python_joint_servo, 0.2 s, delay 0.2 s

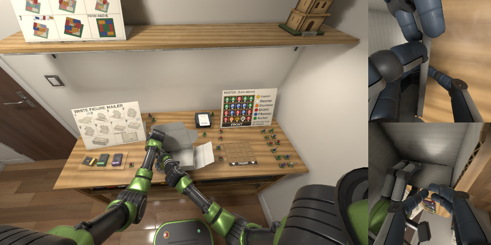R joints -42 -5 97 -41 -32 -104, 486 116 83, 37 49 -79, -92 8 -38, 1, tips 0 -10 145, 12 7 145, -12 10 147. L joints -14 17 74 -26 -98 -83, 545 117 25, -6 -23 -97, 6 97 -23, 3, tips 0 2 143, 12 -18 145, -12 -18 145. Torso joints 713. Base. Head -5 50. Camera 104 -9 895, 64 -6 -76, -10 -100 0
right.servo_j([-0.733, -0.083, 1.691, -0.717, -0.553, -1.822])
right.gripper.move(0.001)
right.move_thumb(0.000, -0.010, 0.145)
right.move_index(0.012, 0.007, 0.145)
right.move_middle(-0.012, 0.010, 0.147)
left.servo_j([-0.249, 0.302, 1.289, -0.452, -1.709, -1.444])
left.gripper.move(0.003)
left.move_thumb(0.000, 0.002, 0.143)
left.move_index(0.012, -0.018, 0.145)
left.move_middle(-0.012, -0.018, 0.145)
torso.move(0.713)
base.move(0.000, 0.000, 0.000)
head.move(-0.096, 0.869)

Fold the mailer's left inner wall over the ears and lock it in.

right.servo_j([-0.727, -0.081, 1.665, -0.710, -0.540, -1.826])
right.gripper.move(0.018)
right.move_thumb(0.000, -0.012, 0.147)
right.move_index(0.012, 0.037, 0.152)
left.servo_j([-0.250, 0.305, 1.284, -0.453, -1.710, -1.442])
left.gripper.move(0.000)
left.move_thumb(0.000, -0.015, 0.134)
left.move_index(0.012, 0.002, 0.137)
left.move_middle(-0.012, 0.002, 0.136)
torso.move(0.711)
